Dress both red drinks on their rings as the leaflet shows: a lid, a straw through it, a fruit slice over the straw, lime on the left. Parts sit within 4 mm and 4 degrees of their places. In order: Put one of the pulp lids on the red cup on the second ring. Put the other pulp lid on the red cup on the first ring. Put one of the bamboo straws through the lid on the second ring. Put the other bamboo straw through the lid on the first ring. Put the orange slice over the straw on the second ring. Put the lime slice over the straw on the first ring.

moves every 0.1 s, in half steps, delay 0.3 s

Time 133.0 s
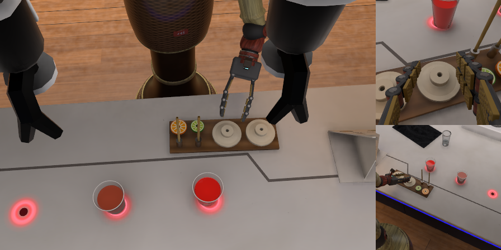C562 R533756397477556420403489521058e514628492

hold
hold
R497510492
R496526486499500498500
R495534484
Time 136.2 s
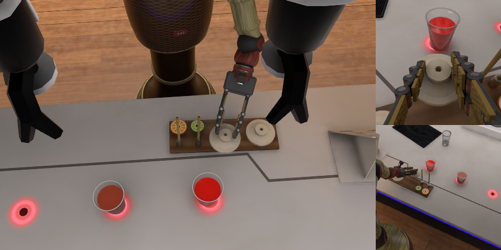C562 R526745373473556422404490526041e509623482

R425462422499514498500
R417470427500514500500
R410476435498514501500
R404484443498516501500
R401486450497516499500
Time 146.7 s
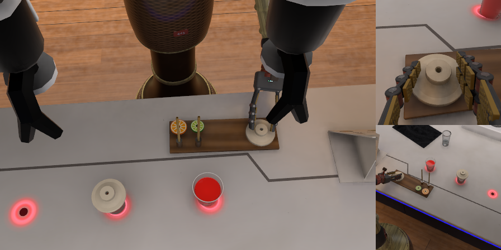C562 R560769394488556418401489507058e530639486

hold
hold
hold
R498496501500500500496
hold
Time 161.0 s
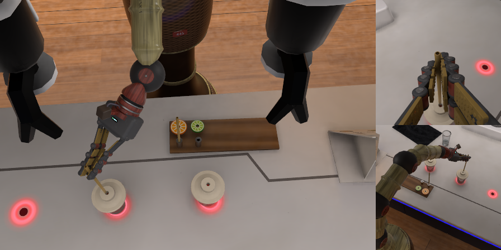C562 R439707328447553434422499562006e476610461

R501538502
R501554502
R501568504
R501576504
R502574503
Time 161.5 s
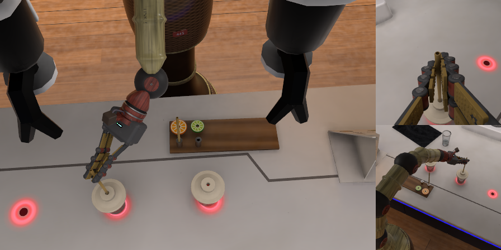C562 R439717329447553434422499563006e476616458

R502570503
R502554503
R501540504
R501526504
R501518504
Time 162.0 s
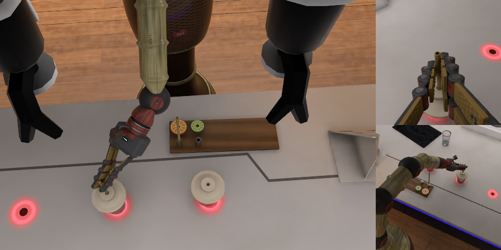C562 R439736329446552434422499563006e476628453

R502510503
hold
R502498503
hold
R501498504500500500524
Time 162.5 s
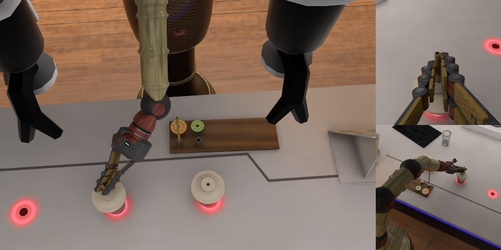C562 R439741329446552434422499562006e476632452

hold
R501496504
hold
hold
hold
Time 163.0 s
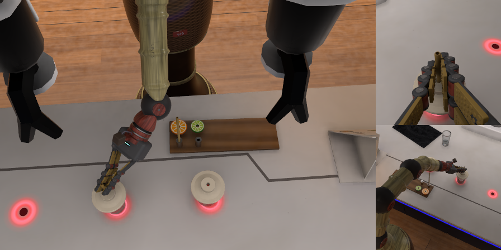C562 R439741329446552434422499562007e476632452

hold
hold
hold
hold
R513490516
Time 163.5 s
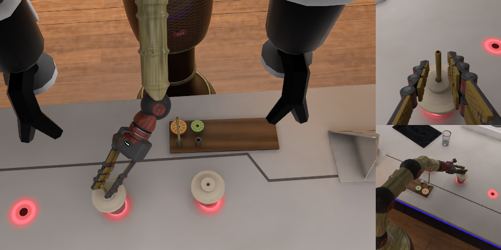C562 R439741329446552434422499562030e476632452

R525484531
R541474552
R550468565500498500500
R561462575500496500500
R564458580502494499500
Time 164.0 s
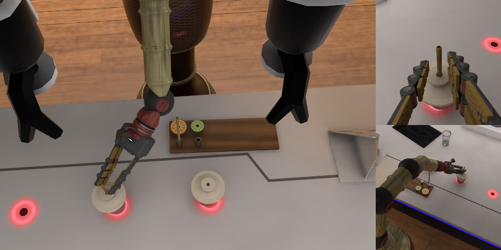C562 R444738334447552434422499562030e478628456

R569456581502494499500
R570454578500492500500
R573454576500492500500
R573454576502492499500
R573456576502492499500
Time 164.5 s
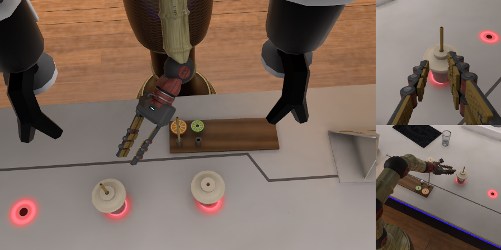C562 R461728354451552430418500558030e485614472

R575462578502492499500
R576474580502492499500
R576488580502492499500
R569514577502492499500
R560536571500494500500
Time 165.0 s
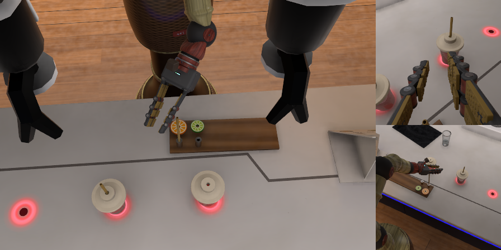C562 R480718373457553427414500551030e490602489

R543552555500496500500
R525556539502496499500
R511546524
R503532515
R499514510500498500500
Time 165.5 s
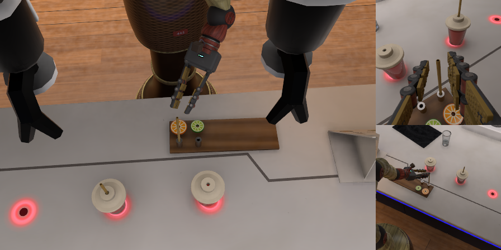C562 R494727389460553425412500547030e496604494

hold
hold
R498496501
hold
hold
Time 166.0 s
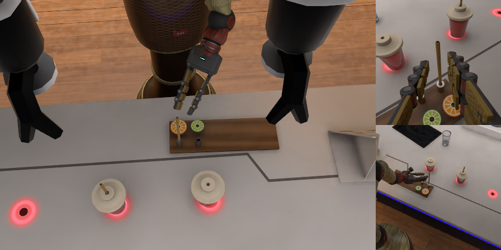C562 R495732391461553424411500546030e497606493

R494498499
hold
R494498499
R496496501
hold
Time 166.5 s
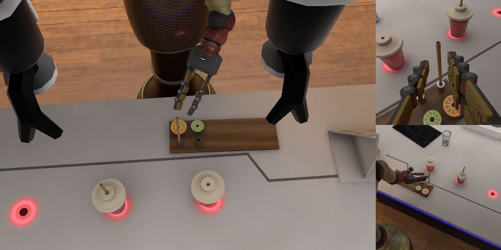C562 R495732390461553425411500546030e497606493

hold
R491504489
R483512478
R479516471
R480514473
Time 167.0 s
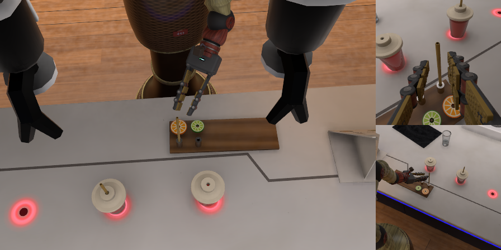C562 R494732389461553425411500546030e497607492

R483512478
R486512483
R489508486
R490508488
R493504493
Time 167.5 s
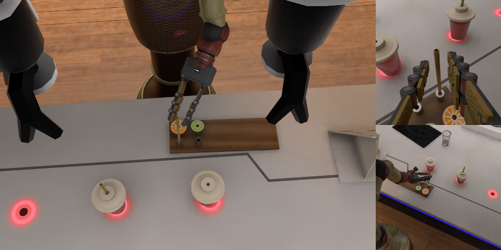C562 R490737382461553425411500546030e496611487

hold
hold
R497496502500500500470
hold
hold
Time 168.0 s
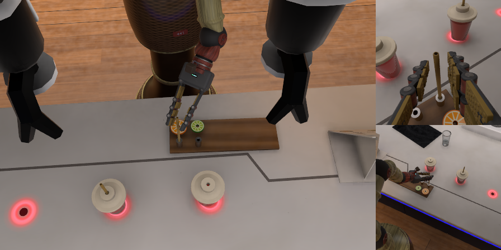C562 R489738380461553425411500546030e496613485

hold
hold
hold
hold
hold
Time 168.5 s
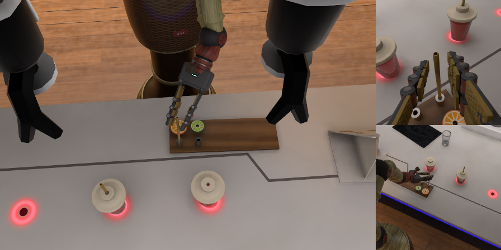C562 R489738380461553425411500546030e496613485

hold
hold
hold
hold
hold
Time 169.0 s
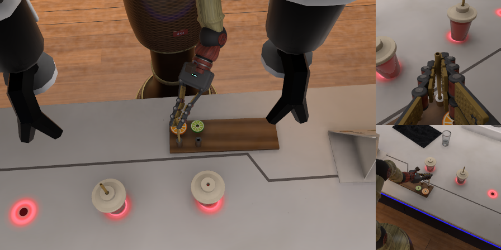C562 R489738380461553425411500546007e496613485

hold
hold
hold
hold
hold
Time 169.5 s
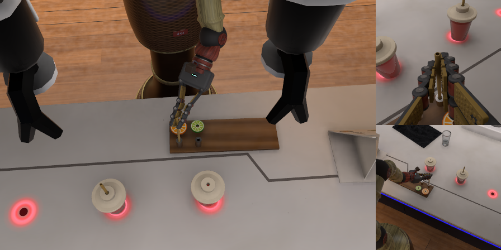C562 R489738380461553425411500546006e496613485

R498480504
R498462504
R497446502
R496442501
R500436493
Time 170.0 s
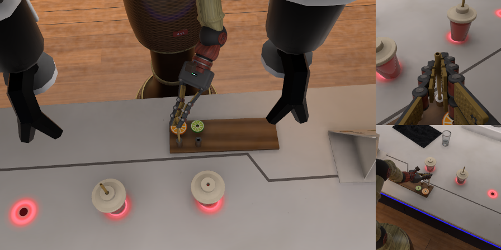C562 R489735380461553425411500545006e495610487

R505432485500500500500
R517426463500498500500
R527424442500494500500
R534432423500494500500
R538442416500492500500
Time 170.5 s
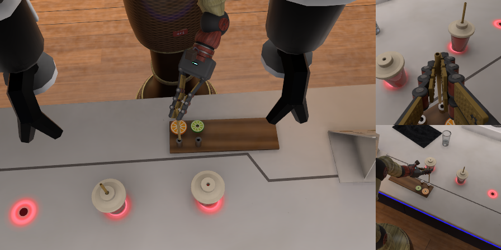C562 R491719377462553424411500545006e493601491

R542454411499492498500
R544460407497490499500
R543468408497490499500
R542474411497492499500
R536482424499494498500
